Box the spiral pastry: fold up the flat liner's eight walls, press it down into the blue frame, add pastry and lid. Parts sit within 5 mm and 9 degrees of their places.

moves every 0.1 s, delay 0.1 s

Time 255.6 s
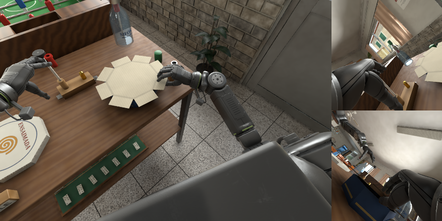C557 R496610355418553519447415506018t512521604i518551605m504552604r489552603l476553592e575617281 L412585331503582557496557418080t513511603i518411604m503410605r489410602l476412586e375558220

Rl501507500
hold
R501500499
R506499498
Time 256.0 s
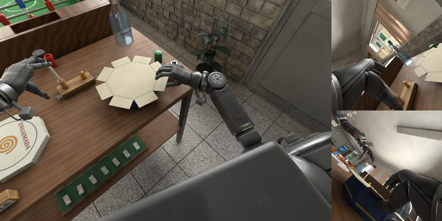C557 R496610355418553519447415506032t513515604i518561605m503560605r489561602l477562592e575617281 L412585331503582557496557418080t513511603i518411604m503410605r489410602l476412586e375558220

R511497496
R518493494499500497500t500501500
R520487493497501494500
R518479494495503489500
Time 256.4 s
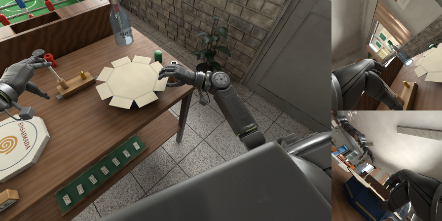C557 R501609354419556519445417507032t513516604i518561605m503560605r489561602l477563592e579616280 L412585331503582557496557418080t513511603i518411604m503410605r489410602l476412586e375558220

R513472496493505485500
R508473496493505485500t500502500
R505477497494505488500
R503486498496503493500
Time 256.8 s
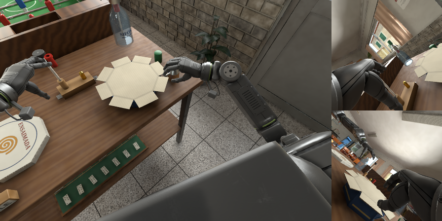C557 R504602353430569518433427515031t513517604i518561605m503560605r489561602l477563592e589609283 L412585331503582557496557418080t513511603i518411604m503410605r489410602l476412586e375558220

hold
R501497499
hold
hold
R496500501499502497500t500497500i500503500m500504500r500503500l500503500 L506501502498500500500t500497501i500502501m500503500r500503500l500502501
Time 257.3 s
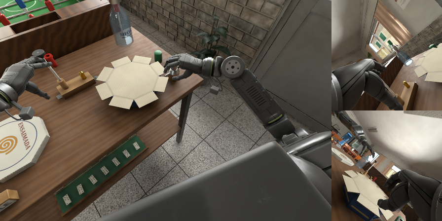C557 R505599352433572518430431519030t513518604i518561605m503560605r489561602l477563592e593604285 L412585331503582557496557418080t513511603i518411604m503410605r489410602l476412586e375558220

R491500504497504494500t500491500i500509500m500509500r500509500l500508500 L513504507495500500500t500495501i500505501m500505500r500505500l500503502
R483499508494508488500t500486500i500513500m500514500r500512500l500513499 L525508516490500501500m500505500r500505500
R477499511491511483500t500483500i500516500m500516500r500515500l500515497 L536512523486500501500t500495500i500505500m500505500r500505500e509496553
R468499516487515478500t500488500r500512500 L549516531481500501500t500496501i500501500m500501500r500504500l500504502
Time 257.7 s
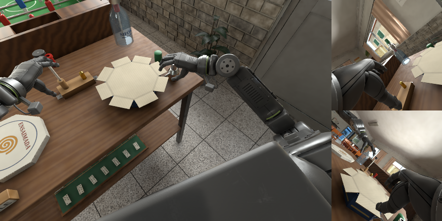C557 R502600354441578518426438526052t513507605i518572605m503572605r489571603l477574592e594602289 L417587334502586551496551414077t513506604i518416605m503416605r490415602l476415587e375558225

R462499520485519474500 L557518536477500501500t500486502i500506501m500503500
R457500523484521471500l500501500 L563520539474500502500t500497500i500502500m500501500
R457500523484522470500e434479560 L564522540474501502500t500489500i500506500m500504500e548490586
R461503520486519473500l500501500e441470553 L560524536476501502500t500505499i500499500m500501500
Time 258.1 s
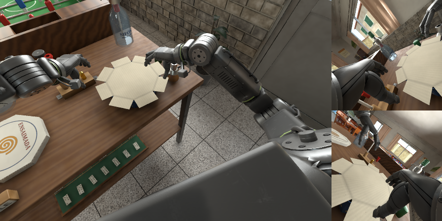C557 R490601360470595511419469550070t513498605i518580605m503580605r489581603l476581589e582598305 L435594346501596526496526404064t513497605i518421606m503418605r490418602l476418589e382556250

R468508516489516477500e453465543 L551525530480500501500i500498500
R477512511493512484500e467471529 L538525522486500501500
R485514506495508489500e480479518 L526523515491500501500
R492513503e491488509 L514519508
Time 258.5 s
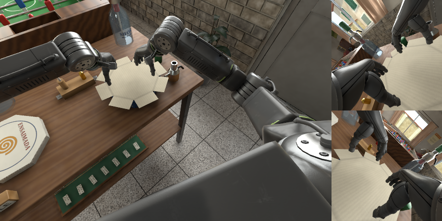C557 R480604365497600502425496566070t513498605i518580605m503580605r489581603l477581589e565588320 L452603355500600503495503400068t513501605i518420606m503419605r490419602l476418589e399554272

R496510500e498492505 L506514502498500500500
R499506499 L501508500
L500504499
hold
